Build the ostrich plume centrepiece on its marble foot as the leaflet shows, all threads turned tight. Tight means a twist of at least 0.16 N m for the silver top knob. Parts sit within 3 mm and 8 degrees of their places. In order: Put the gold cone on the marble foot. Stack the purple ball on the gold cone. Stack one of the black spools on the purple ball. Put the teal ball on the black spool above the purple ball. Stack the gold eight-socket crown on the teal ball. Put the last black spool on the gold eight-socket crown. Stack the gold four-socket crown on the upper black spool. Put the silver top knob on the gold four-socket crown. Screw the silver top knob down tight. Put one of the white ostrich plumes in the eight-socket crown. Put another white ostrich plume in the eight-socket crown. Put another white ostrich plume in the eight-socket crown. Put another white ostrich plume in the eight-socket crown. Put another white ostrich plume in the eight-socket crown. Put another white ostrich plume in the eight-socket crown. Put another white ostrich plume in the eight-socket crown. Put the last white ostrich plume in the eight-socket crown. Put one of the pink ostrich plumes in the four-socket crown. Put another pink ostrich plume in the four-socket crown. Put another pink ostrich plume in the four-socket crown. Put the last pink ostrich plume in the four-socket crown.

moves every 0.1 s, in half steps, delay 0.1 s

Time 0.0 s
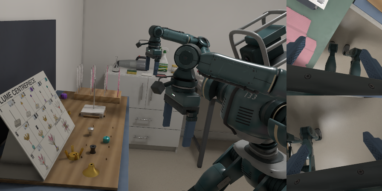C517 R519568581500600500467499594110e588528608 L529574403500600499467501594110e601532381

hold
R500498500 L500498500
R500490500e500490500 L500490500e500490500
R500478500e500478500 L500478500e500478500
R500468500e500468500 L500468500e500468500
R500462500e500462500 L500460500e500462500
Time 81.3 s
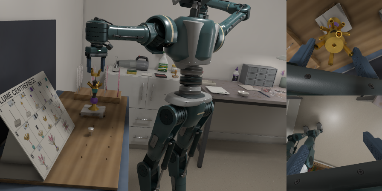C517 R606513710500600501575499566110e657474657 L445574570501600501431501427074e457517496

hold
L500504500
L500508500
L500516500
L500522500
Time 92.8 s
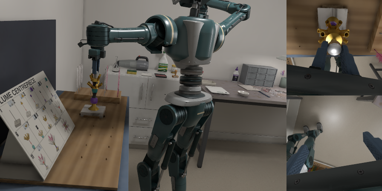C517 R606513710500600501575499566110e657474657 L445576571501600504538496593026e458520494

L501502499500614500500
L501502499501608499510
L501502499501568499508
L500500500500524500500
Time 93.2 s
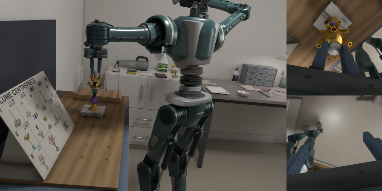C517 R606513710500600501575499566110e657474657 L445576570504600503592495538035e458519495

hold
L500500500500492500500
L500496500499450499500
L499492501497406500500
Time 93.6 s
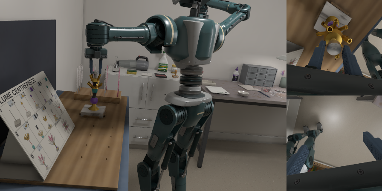C517 R606513710500600501575499566110e657473657 L445576570504600503591495540034e457519495

L499494501496386499500
L500496500496382499500
L499498499496380499500
L500500500496382499500
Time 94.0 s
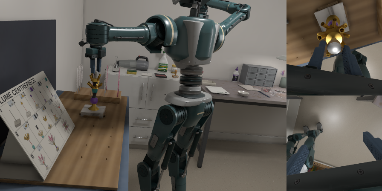C517 R606513710500600501575499566110e657473657 L445575571503600503530497595034e457519495

L500500500497382497500
L500500500499382499500
L500500500497380500500
L500500500496380499500
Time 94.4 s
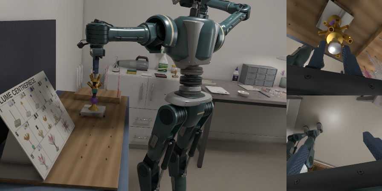C517 R606513710500600501575499566110e657473657 L445575570502600503445499583034e457519495

L500500500497382500500
L500500500497382500500
L500500500499382499500
L499500501499382499500
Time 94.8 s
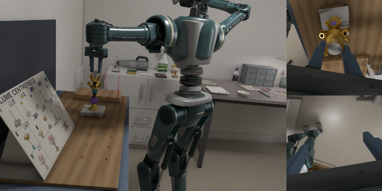C517 R606513710500600501575499566110e657473657 L445575570502600502400501509034e457518496

L500500500497382500500
L500500500497380500500
L500500500499380501500
L500500500499382501500
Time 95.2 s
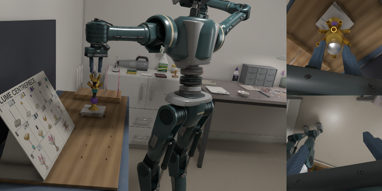C517 R606513710500600501575499566110e657473657 L445575571501600502430502428034e457518496

L500500500500382500500
L500500500500382500500
L500500500500382500500
L500500500499382501500
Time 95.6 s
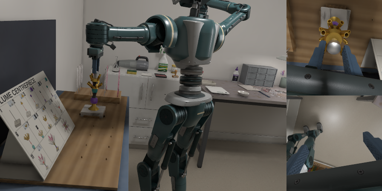C517 R606513710500600501575499566110e657473657 L445575571500600502501502400034e457519496

L500502500499382499500
L499504501500382500500
L499506501500380500500
L500506500500388500466
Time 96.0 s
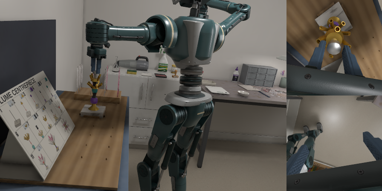C517 R606513710500600501575499566110e657473657 L445576571500600501578501437034e457517496

L500504500500430500500
hold
hold
L500502500500500500500
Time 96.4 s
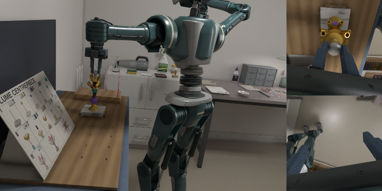C517 R606513710500600501575499566110e657473657 L445576571500600501599500486026e456517496

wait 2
L501502501500546500500
L500502503500592500500
L500502503500610500500
L500502503501612501500
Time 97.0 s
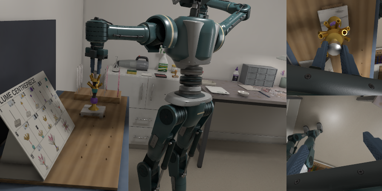C517 R606513710500600501575499566110e657473657 L445576571500600501584501446026e456516496

L500502503501612501500
L501502504501612501500
L501502504503612500500
L501502504501612499500
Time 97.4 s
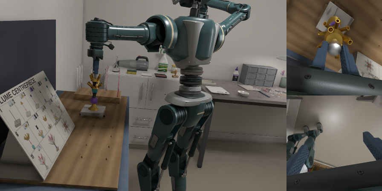C517 R606513710500600501575499566110e657473657 L445576571500600501517501402026e457518496

L504502504501614499500
L504502504503614500500
L503502503501612499500
L506502503501612499500
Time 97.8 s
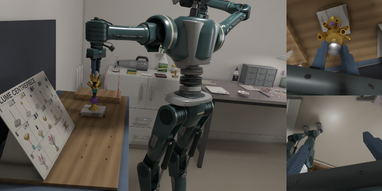C517 R606513710500600501575499566110e657473657 L445576571500600502439501421026e456517496

L506502503501612499500
L504502501501612499500
L504502501501612499500
L506502500501614499500
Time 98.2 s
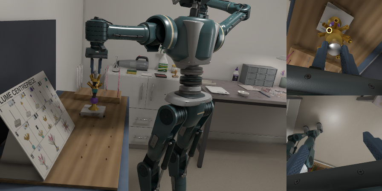C517 R606513710500600501575499566110e657473657 L445576571501600501400501492026e456517496

L506502500500614497500
L506502500500612497500
L504502499500612497500
L504502499501612499500
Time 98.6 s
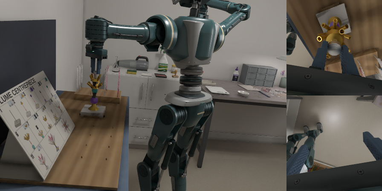C517 R606513710500600501575499566110e657473657 L445576571501600501427500568026e456515497

L504502499500612497500
L504502499499612499500
L503502497500612500500
L503502497500612500500
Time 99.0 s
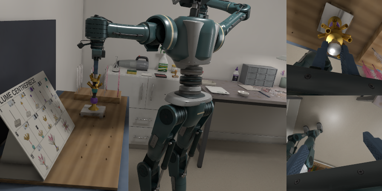C517 R606513710500600501575499566110e657473657 L445576571501600500501500600026e456516497

L501502499500612500500
L501502499499612499500
L501502499500612500500
L501502499500604500510
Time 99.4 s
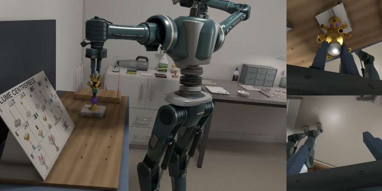C517 R606513710500600501575499566110e657473657 L445576571500600500567500574026e456515497

L500502500500566500508
L500500500
hold
L500498500500492500500
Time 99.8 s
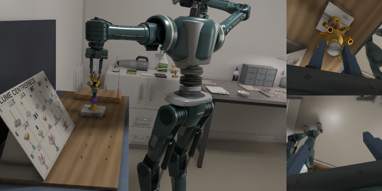C517 R606513710500600501575499566110e657474657 L445577571500600501595500532034e456517496

L500496500500450500500
L500494500500406500500
L500494500500386500500
L500496500501382501500
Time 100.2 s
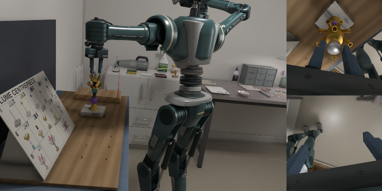C517 R606513710500600501575499566110e657473657 L445576571500600500570500572034e456517496

L499498501501382501500e499498501
L499500501500382500500
L500500500500382500500
L500500500501380501500
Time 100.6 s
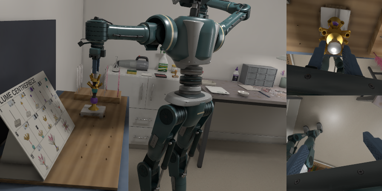C517 R606513710500600501575499566110e657473657 L445575571500600500499500600034e456515497

L500500500501382501500
L500500500500382500500e500488500
L501500501501382499500e497492503
L500500500500380500500
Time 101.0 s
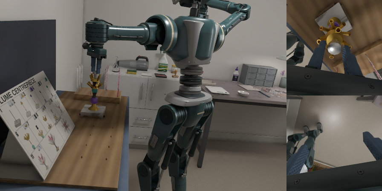C517 R606513710500600501575499566110e657473657 L445575571500600500415500553034e456517496

L500500500500380500500
L500500500501382501500
L499500501501382501500e500512500
L500502500500382500500e499490501
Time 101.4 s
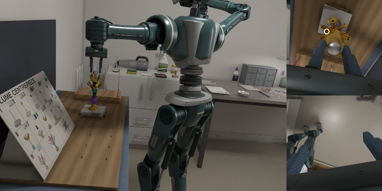C517 R606513710500600501575499566110e657473657 L445575571500600501406500467034e457518496

L500500500500382500500e499490501
L500500500500382500500
L500500500500382500500e501498499
L500500500500382500500e501502499
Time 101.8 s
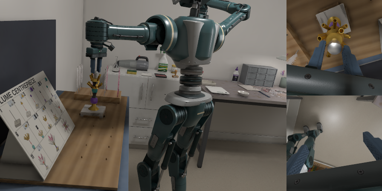C517 R606513710500600501575499566110e657473657 L445575571500600501466501406034e456516496

L501500501500382500500e503500497
L500500500500382500500e500500500
L500500500500382500500e500500500
L499502501500382500500e501498499
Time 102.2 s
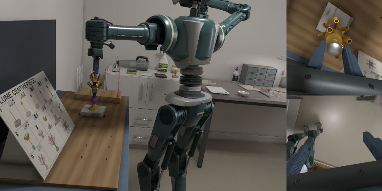C517 R606513710500600501575499566110e657473657 L445575571500600501542501409034e456517496

L500506500500380500500e500500500
L500508500500388500466
L500504500500432500500
L500502500500476500500
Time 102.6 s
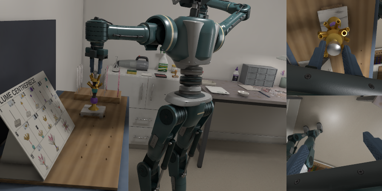C517 R606513710500600501575499566110e657473657 L445576571500600501596500474030e456516496

hold
hold
hold
L501500501500550500500
L501500501500600500500e500500497
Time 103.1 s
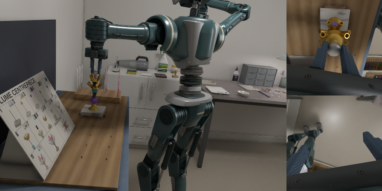C517 R606513710500600501575499566110e657474657 L445577571500600501598500480026e456515497

L501500501500618500500e500506497
L501500501500618500500e500500500
L501500501500618500500
Re501500501 L501500504500618500500e499498501
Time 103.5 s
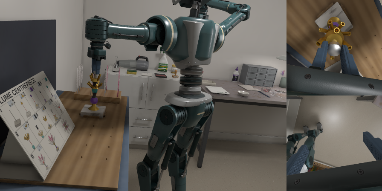C517 R606513710500600501575499566110e657474657 L445577571500600501557501418026e456515497

L501500504500618500500
L501502501500624500500
L501502501503622500500
L503502503501618499500
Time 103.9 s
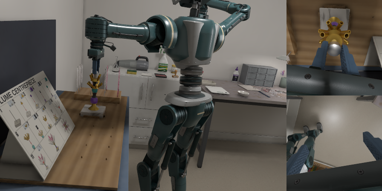C517 R606513710500600501575499566110e657474657 L445577571500600501462501408026e456516497

L503502503500618500500
L503502503500620500500
L504502501501620499500
L504502501501618499500
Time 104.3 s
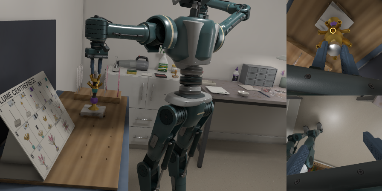C517 R606513710500600501575499566110e657474657 L445576571500600501404500472026e456515497

L504502501501618499500
L504502501500620500500
L504502501500620500500
L503502500501618499500
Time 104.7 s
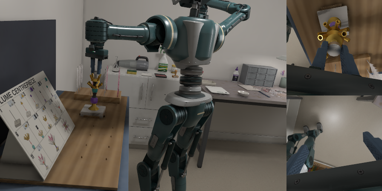C517 R606513710500600501575499566110e657474657 L445577571499600501418499557026e456517496

L501502501500618497500
L501502501499620499500
L503502500500620500500
L503502500500618500500
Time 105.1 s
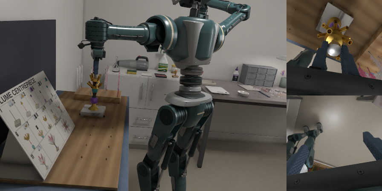C517 R606513710500600501575499566110e657474657 L445577571500600501493499600026e456517496

L503502500500618500500
L503502500499618499500
L503502500499618499500
L501502499499612499510
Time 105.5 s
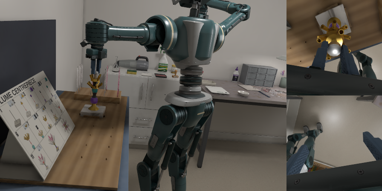C517 R606513710500600501575499566110e657474657 L445577571499600501565499576026e456517496

L501500499500570500508
L503500500500526500500
L500500500
L500500500500492500500
